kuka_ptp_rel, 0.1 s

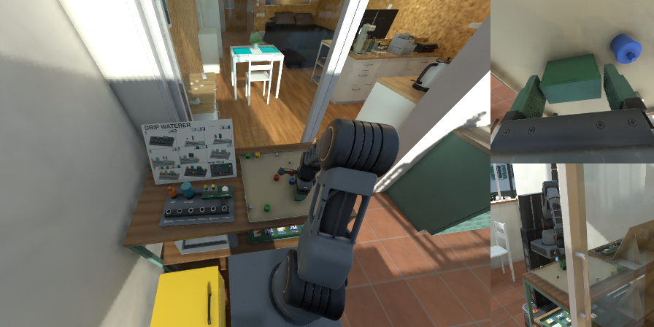R joints 22 26 120 0 34 -98, 419 -148 50, 0 0 -100, 97 -24 0, 80. Torso joints 486. Base. Head -7 47. Camera 19 157 693, 68 -8 -73, -12 -99 0

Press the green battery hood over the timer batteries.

PTP_REL {A1 -0.01, A2 0.25, A3 -0.07, A4 0.00, A5 -0.18, A6 0.01}
